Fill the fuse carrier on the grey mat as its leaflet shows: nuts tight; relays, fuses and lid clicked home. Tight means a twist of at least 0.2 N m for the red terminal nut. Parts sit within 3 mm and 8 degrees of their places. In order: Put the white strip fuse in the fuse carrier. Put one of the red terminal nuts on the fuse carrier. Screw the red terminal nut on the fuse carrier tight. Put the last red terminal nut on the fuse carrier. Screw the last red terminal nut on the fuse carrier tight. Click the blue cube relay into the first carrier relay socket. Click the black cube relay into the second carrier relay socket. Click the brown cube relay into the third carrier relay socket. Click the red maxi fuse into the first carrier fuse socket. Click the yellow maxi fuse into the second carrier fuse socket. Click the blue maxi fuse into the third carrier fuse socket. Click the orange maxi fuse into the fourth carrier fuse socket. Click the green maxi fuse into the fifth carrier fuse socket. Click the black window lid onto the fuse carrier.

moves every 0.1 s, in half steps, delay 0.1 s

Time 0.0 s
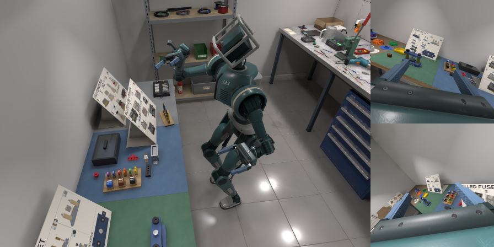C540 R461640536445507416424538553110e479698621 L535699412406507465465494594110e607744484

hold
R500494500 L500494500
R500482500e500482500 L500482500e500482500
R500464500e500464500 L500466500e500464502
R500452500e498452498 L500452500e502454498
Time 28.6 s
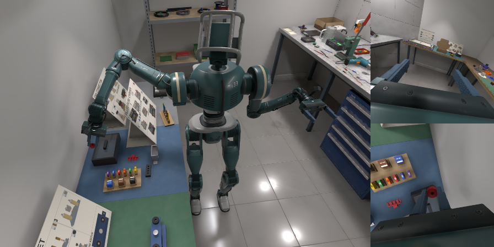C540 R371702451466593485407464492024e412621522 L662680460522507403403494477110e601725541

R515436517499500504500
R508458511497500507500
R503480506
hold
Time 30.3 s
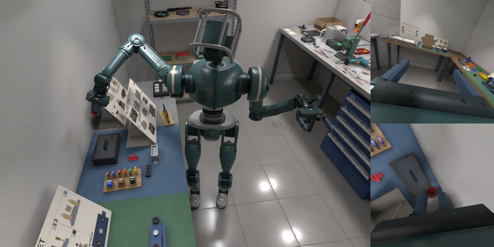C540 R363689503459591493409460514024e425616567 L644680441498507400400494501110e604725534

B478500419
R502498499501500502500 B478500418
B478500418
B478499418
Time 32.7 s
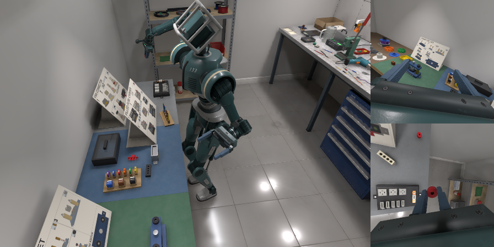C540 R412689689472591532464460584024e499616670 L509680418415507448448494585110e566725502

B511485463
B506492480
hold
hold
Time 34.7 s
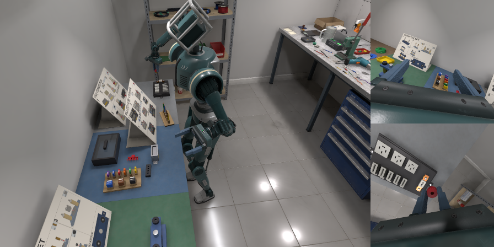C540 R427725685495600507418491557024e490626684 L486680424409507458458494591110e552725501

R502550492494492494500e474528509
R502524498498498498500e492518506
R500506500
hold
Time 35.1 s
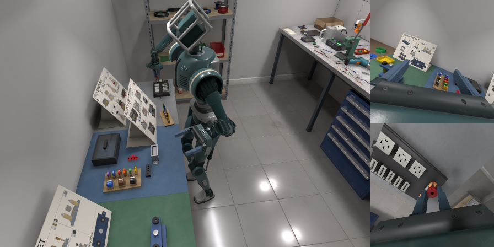C540 R428737682501600500413500550024e484632686 L486680424409507458458494591110e552726501

hold
R500500500
R500504500
R500510500
R498512500500500498500
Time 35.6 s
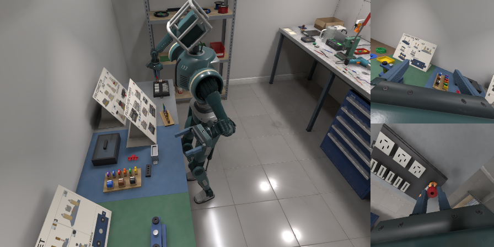C540 R428737683500600500414500550024e484632686 L486680424409507458458494591110e552725501

R498512500
R498512500
R500512500
R500510500
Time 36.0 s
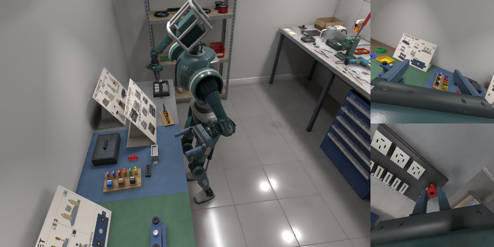C540 R428740683501600500414501550024e482634687 L486680424409507458458494591110e552725501

R500512500
R500500500500500500500
hold
hold
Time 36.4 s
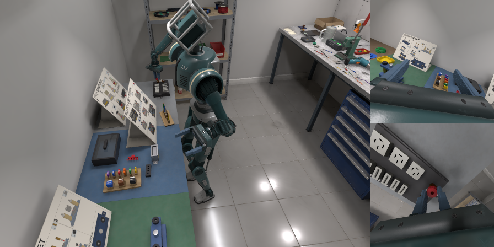C540 R428741682501600500414501551024e481634687 L486680424409507458458494591110e552725501

hold
hold
hold
R502500500500542498500
R502500502500584498500
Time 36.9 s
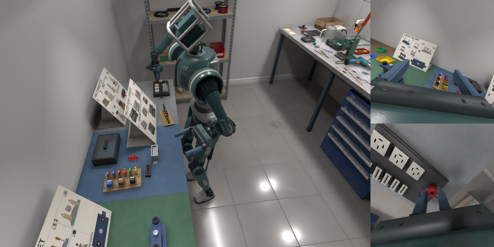C540 R428741682501600500415501553024e481634687 L486680424409507458458494591110e552725501

R502502500502602500500
R502502500502604500500e498498500
R502502500500604500500
R502500500500604500500
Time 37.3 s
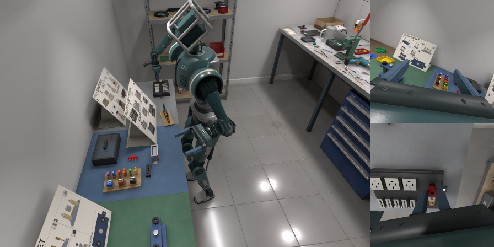C540 R428741682501600500472500596024e480633687 L486680424409507458458494591110e552725501

R502500500500604500500
R502500500500604500500
R502500500500604500500e500502500
R502500500500606500500
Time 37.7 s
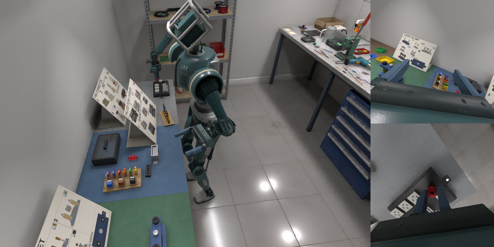C540 R428741682501600500546499589024e479632686 L486680424409507458458494591110e552725501

R502500500502604500500
R502500500502604500500
R502500500500604500500
R502500500500604500500
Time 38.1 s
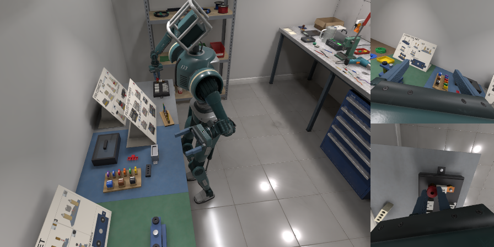C540 R428741683501600500594499533024e479631686 L486680424409507458458494591110e552725501

R502500500500604500500e500502500
R502500500500604500500
R502500500500604500500
R502500500500606500500
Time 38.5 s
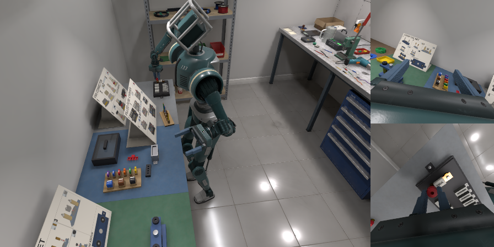C540 R428741683501600500591499459024e478631686 L486680424409507458458494591110e552725501

R500500500502604500500
R500500500502598500500
R500498500500562500500
R500496500500524500500
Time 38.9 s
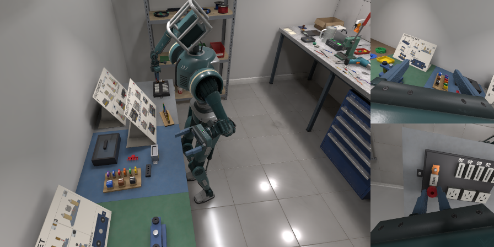C540 R428741682502600500542499409024e476629685 L486680424409507458458494591110e552725501

R500494500
hold
hold
R500498500500500500510
R500500500500492500509e506504502
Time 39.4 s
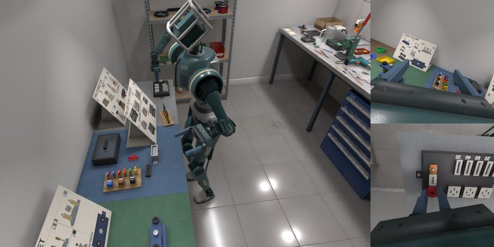C540 R428741682502600500538499408024e476629685 L486680424409507458458494591110e552725501

R502500500500456500500e510510504
R500502500500416500500
R500502500500394500500
R500502498500390500500
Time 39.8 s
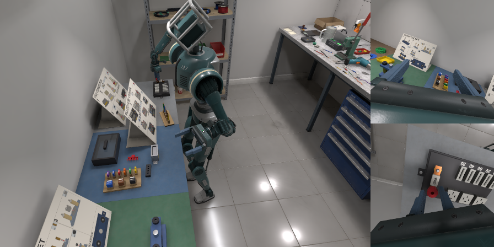C540 R428741683501600500565499424033e478630685 L486680424409507458458494591110e552725501

R500500498500390498500
R500500500500390498500
R500500500498390500500e510510504
R500500500498390500500
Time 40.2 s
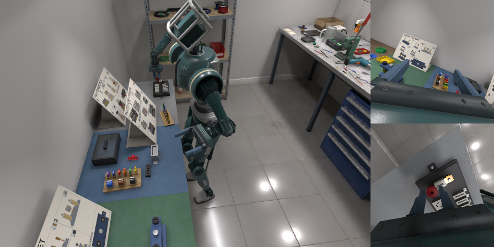C540 R428741682502600501600498493033e478631686 L486680424409507458458494591110e552725501

R500500500500390500500
R500500500500390500500
R500500500500390500500
R500500502500392500500
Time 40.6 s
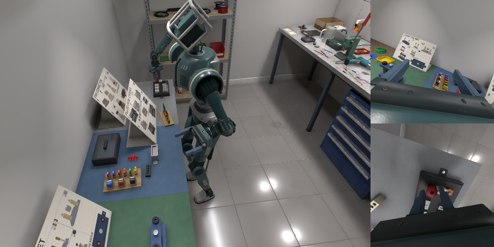C540 R428741682502600500574499567033e479632686 L486680424409507458458494591110e552725501

R500500500500392498500e506508502
R500500500500390498500
R500500500498390500500
R502500500498390500500
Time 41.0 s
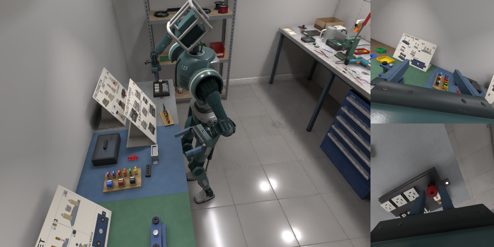C540 R428741682502600501505499600033e480633686 L486680424409507458458494591110e552726501

R500500500500390500500
R500500500500390498500e506510504
R500500500500390498500
R500500500498390500500
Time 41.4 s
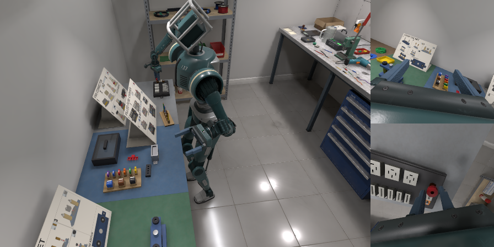C540 R428741683502600501432501573033e481634687 L486680424409507458458494591110e552725501

R500500500498390500500
R500500500500392500500
R500500500500390500500
R500500500500390498500e506506502
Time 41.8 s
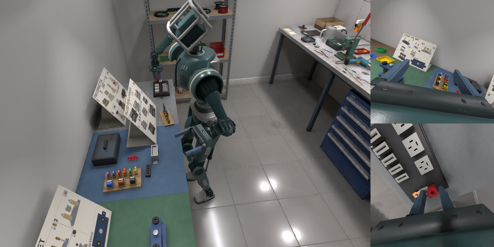C540 R428741683501600500400501502033e481634687 L486680424409507458458494591110e552725501

R500500500500390498500
R500500500498390500500
R500500500498390500500
R500500500500398500500
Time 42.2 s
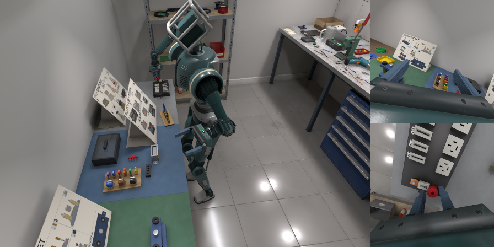C540 R428741682502600500429501430033e482635687 L486680424409507458458494591110e552725501

R500500500500436500500
R500500500500476500500
hold
R500500500500500500485
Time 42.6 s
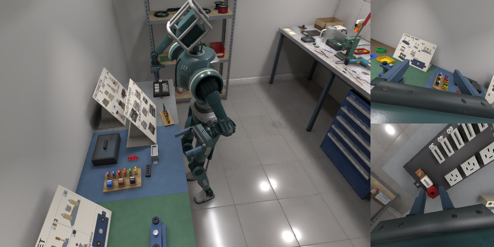C540 R428741683501600500470501405033e482635687 L486680424409507458458494591110e552725501

hold
hold
hold
hold
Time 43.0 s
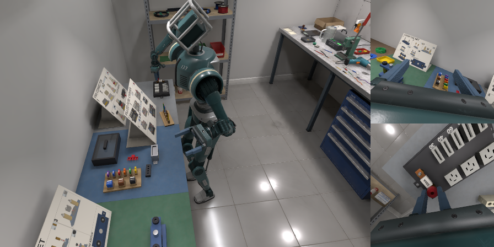C540 R428741682501600500470501405025e482635687 L486680424409507458458494591110e552725501

hold
R500500500500544500500e500504500
R500500500500588500500
R500500502500608500500
R500500502502610500500e498498500
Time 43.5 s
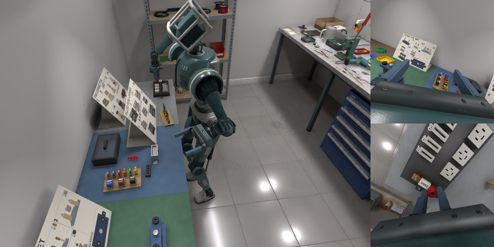C540 R428741682501600500435501424025e482635687 L486680424409507458458494591110e552726501

R500500502502610500500
R500500502500610500500
R502500502500610500500e500500500
R502500502502610500500
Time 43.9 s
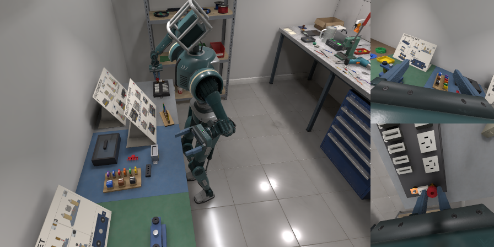C540 R428741682501600500400501494025e481634687 L486680424409507458458494591110e552725501

R502500502502608500500
R502500502502608500500
R502500502502610500500
R502500502502610500500e502500500
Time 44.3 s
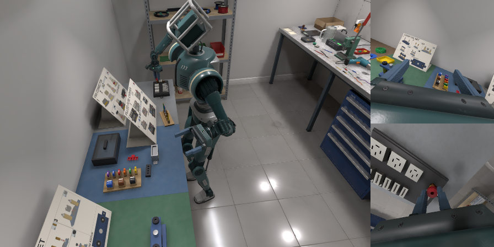C540 R427741682501600500425501566025e481634687 L486680424409507458458494591110e552725501

R502500502502610500500
R504500502502610500500
R504500502502610500500
R504500500502610500500
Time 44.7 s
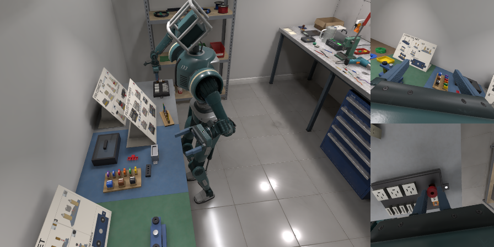C540 R427741682501600500495500600025e480633687 L486680424409507458458494591110e552725501

R504500500502610498500
R504500500502610498500e498500500
R504500500502610498500
R502500500502610498500
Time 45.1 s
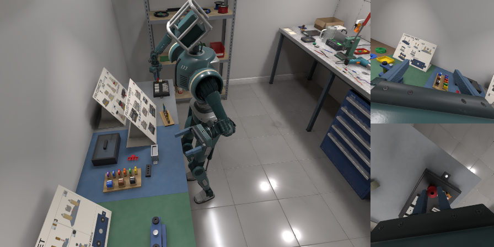C540 R427741683501600500569499573025e480632686 L486680424409507458458494591110e552725501

R502500500500608498500
R502500500500608500500
R502500500500610500500e494496498
R502500498500610498500
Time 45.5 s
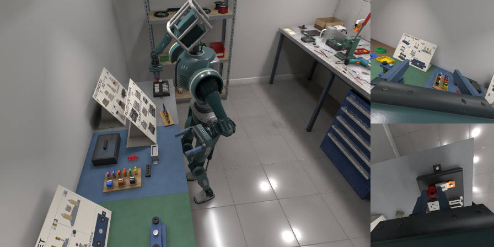C540 R428741683501600500600499502025e478631686 L486680424409507458458494591110e552725501

R502500498500610500500e494498498
R502500498500610500500
R500500500500610500500e498500500
R500500500500602500510
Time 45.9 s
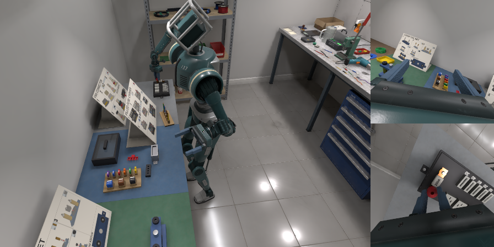C540 R428741683501600500571499430025e477630685 L486680424409507458458494591110e552726501

R500500500500566500509
hold
R498500500500504500500
R500500500
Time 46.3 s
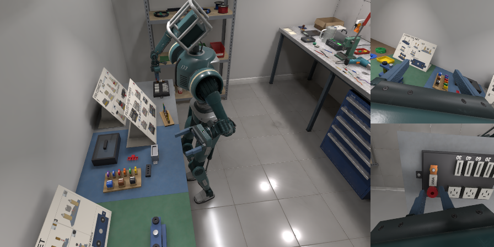C540 R428741683501600500539500408034e477630685 L486680424409507458458494591110e552725501

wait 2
R500500500500456500500
R500500500500412500500
R500500500500392500500
R500500500500390498500
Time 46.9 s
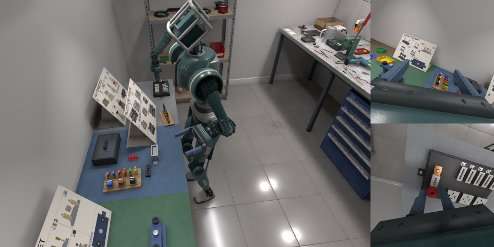C540 R428741683501600500565499424034e477630685 L486680424409507458458494591110e552725501

R500500500500388498500e508510504
R500500500500390500500
R500500500498390500500
R500500500498390500500
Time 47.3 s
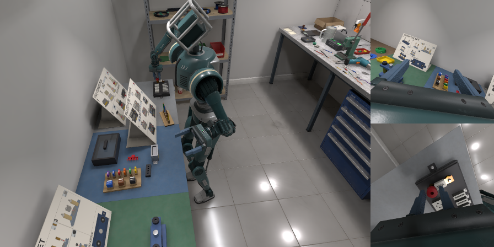C540 R428741683502600501600498494034e478631686 L486680424409507458458494591110e552725501

R500500500500390500500
R500500500500390500500e508506502
R500500500500390500500
R500500500500390500500
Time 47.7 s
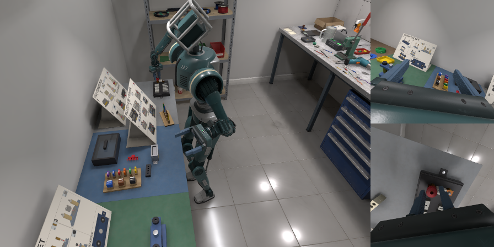C540 R428741683502600500574499567034e479632686 L486680424409507458458494591110e552725501

R500500500500390498500
R500500500500390498500
R500500500498390500500e506506502
R500500500498390500500
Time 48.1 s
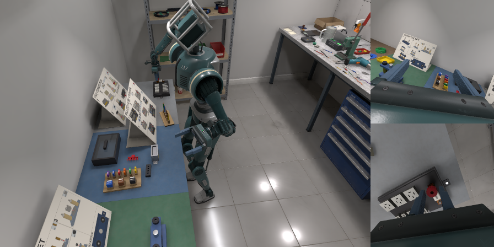C540 R428741683502600501503499600034e479633686 L486680424409507458458494591110e552726501

R500500500498390500500
R500500500500390500500
R500500500500390500500e506506502
R500500500500390500500
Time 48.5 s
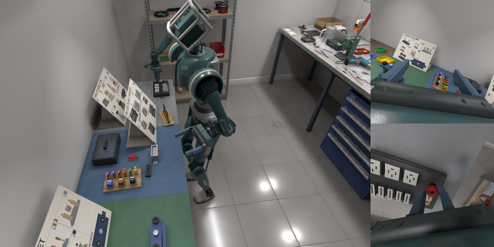C540 R428741683502600500431501572034e480633687 L486680424409507458458494591110e552725501

R500500500498390500500
R500500500500390498500
R500500500500392498500e504506502
R500500498500390498500
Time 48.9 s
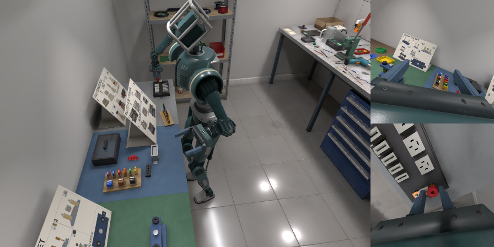C540 R428741683501600500400501500034e481634687 L486680424409507458458494591110e552725501

R500500500498390500500
R500500500498390500500
R500500502500390500500e508508502
R500500500500398500500
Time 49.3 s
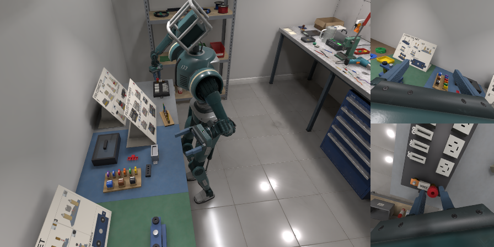C540 R428741682502600500430501429034e482635687 L486680424409507458458494591110e552725501

R500500500500436500500
R500500500500474498500
hold
R500500500500500500485
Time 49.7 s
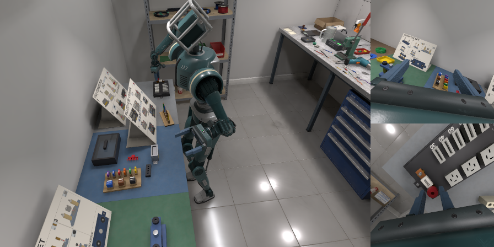C540 R428741683502600501472501404034e483636687 L486680424409507458458494591110e552725501

hold
hold
hold
hold
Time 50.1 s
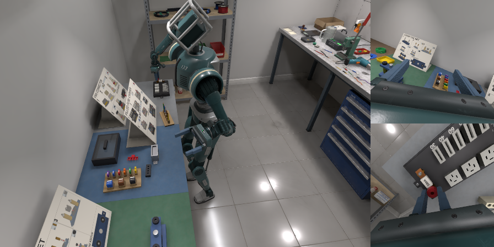C540 R428741682502600500472501404024e482636687 L486680424409507458458494591110e552725501

hold
R500500500500546500500
R500500500500590500500
R500500502500608500500
R500500502502608500500
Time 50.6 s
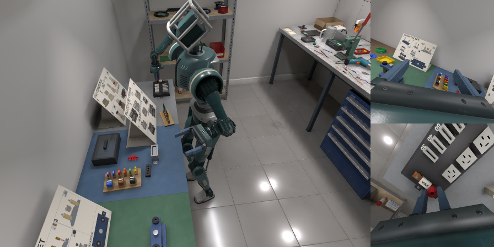C540 R428741682502600500444501417024e482635687 L486680424409507458458494591110e552725501

R500500502502610500500e500500500
R500500502502610500500
R502500502502610500500
R502500502502610500500
